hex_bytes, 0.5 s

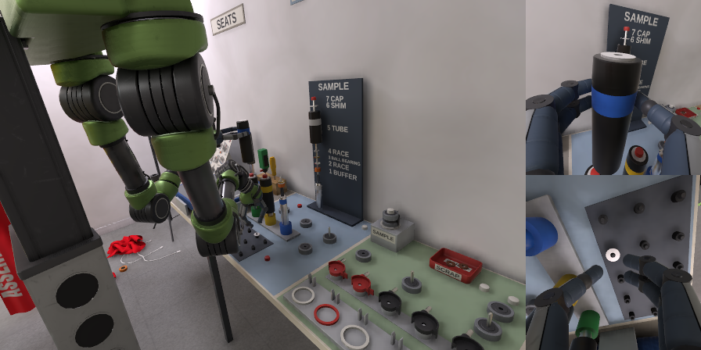R -98 547 980, 0 100 0, -91 0 -42, 24, tips 0 -21 145, 12 20 147, -12 20 147. L -105 224 1134, 97 0 24, 24 0 -97, 41, tips 0 29 144, 12 -29 145, -12 -29 146. Base. Camera 624, -4 34 94, 99 12 0

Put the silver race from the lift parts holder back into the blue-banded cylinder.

7FC7F99A67FE80485BDE48008457F08007D17F38007C87F2800800800800800800C93800800800800800800800800800800800800
